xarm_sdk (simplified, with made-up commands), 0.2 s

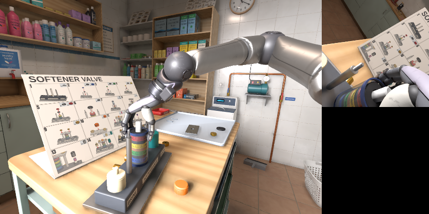R 477 -116 115, 0 0 -100, 97 23 0, 48, tips 13 10 104, 18 71 105, 4 70 105, -11 65 102. Base. Camera 229 191 271, 50 -84 -19, -86 -52 3
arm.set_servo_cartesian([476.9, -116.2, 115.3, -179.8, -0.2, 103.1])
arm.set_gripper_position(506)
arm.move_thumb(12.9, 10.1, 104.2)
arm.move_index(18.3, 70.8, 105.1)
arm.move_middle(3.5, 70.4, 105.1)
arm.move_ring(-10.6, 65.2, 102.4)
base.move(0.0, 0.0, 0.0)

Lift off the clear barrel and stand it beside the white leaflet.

arm.set_servo_cartesian([476.9, -116.2, 118.6, -179.8, -0.2, 103.1])
arm.set_gripper_position(347)
arm.move_thumb(13.6, 23.5, 102.4)
arm.move_index(17.8, 62.8, 104.6)
arm.move_middle(3.4, 63.9, 104.2)
arm.move_ring(-10.6, 64.5, 102.3)
base.move(-0.1, -0.1, 0.0)
